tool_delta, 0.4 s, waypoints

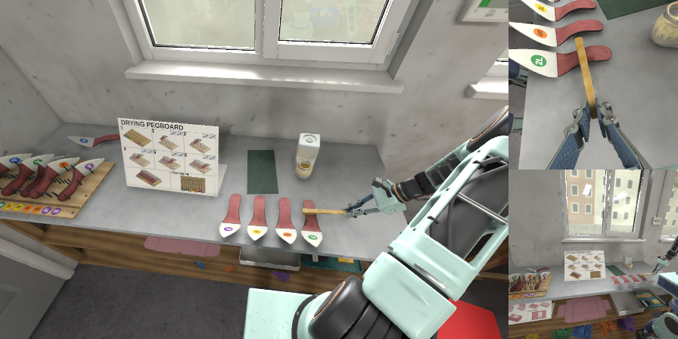R 366 713 406, -57 82 10, 7 -8 99, 13. Base. Head 6 49. Camera 762, 0 75 66, 100 0 0

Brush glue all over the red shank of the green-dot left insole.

R479500488500500500497 B500500500 E499500
